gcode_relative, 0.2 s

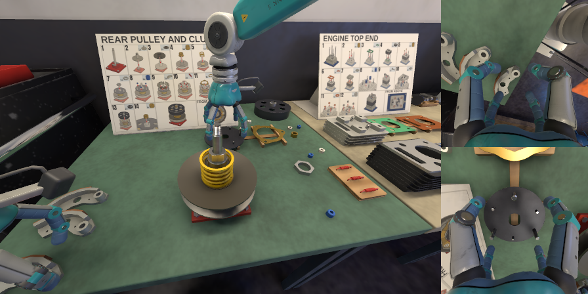R 533 -85 52, 0 0 -100, -70 72 0, 118, tips 0 -66 123, 65 0 123, 0 66 123, -65 0 123. L 245 212 46, -2 0 -100, -37 -93 1, 63, tips 0 38 123, 37 0 123, 0 -38 123, -38 0 123. Base. Head -9 38. Camera 162 -14 270, 78 -13 -62, -16 -99 0

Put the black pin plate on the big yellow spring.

T1 G91 G1 X-0.3 Y-1.3 Z-12.0 A0.5 B0.0 C0.0 S117.9
T2 G91 G1 X0.0 Y0.0 Z0.0 A0.0 B0.0 C0.0 S62.6
